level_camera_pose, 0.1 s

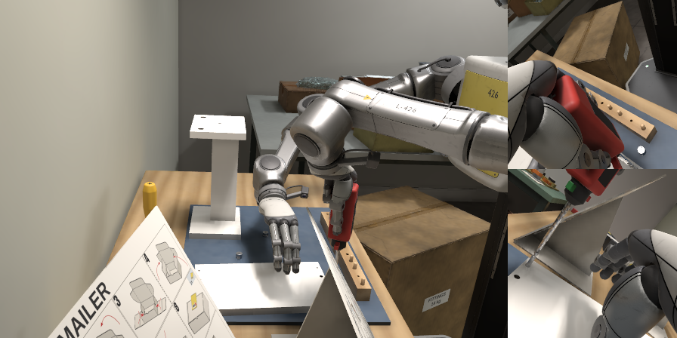R 96 524 848, 5 88 -47, 11 -47 -87, 99, tips 9 -7 132, 25 109 135, 7 108 136, -11 109 131. L 190 397 802, 8 100 -5, -39 -1 -92, 35, tips 14 -24 133, 25 -76 135, 5 -75 135, -11 -47 60. Base. Camera 590, 2 35 94, 100 -6 0
R524631462505588453511453413099t500500500i500500500m500500500r500500500 L548599451508600495461499408035t500500500i500500500m500500500r500500500 B500500500

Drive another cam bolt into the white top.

R524634462506587450510450414104t498489497 L548602450509599495460500408021t506453479i497526492m500524490
